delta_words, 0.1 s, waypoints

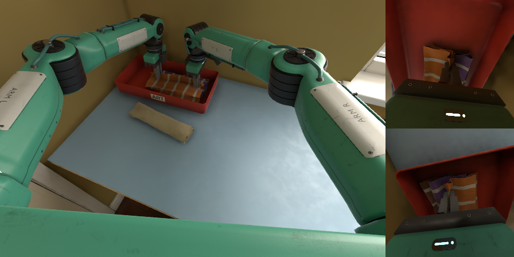R 15 539 626, 0 100 -1, -34 -1 -94, 4. L -152 538 683, -1 100 -2, 34 2 94, 6. Base. Head 4 54. Camera 575, 0 81 58, 100 0 0

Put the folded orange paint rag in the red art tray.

R right 1 down 3 away 3 tipaway 1 close 1 L right 1 down 3 away 4 tipaway 1 close 1 B500500500 E501500
